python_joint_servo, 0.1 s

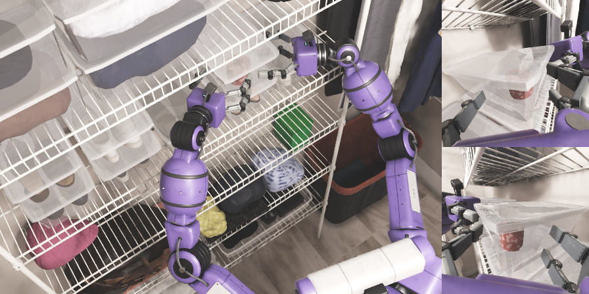R joints 96 60 -23 64 -65 60 -16, 692 -150 1655, 55 83 -4, 81 -55 -19, 126. L joints 109 46 -34 65 -81 57 -10, 690 -44 1656, 53 -83 -17, -84 -54 0, 126. Torso joints 536. Camera -123 416 2735, 49 -25 -84, -55 -83 -8
right.servo_j([1.678, 1.056, -0.397, 1.121, -1.141, 1.055, -0.277])
right.gripper.move(0.126)
left.servo_j([1.894, 0.805, -0.586, 1.133, -1.422, 1.000, -0.170])
left.gripper.move(0.126)
torso.move(0.536)

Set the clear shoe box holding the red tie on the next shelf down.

right.servo_j([1.688, 1.052, -0.397, 1.124, -1.133, 1.065, -0.278])
right.gripper.move(0.124)
left.servo_j([1.903, 0.801, -0.584, 1.133, -1.410, 1.010, -0.175])
left.gripper.move(0.124)
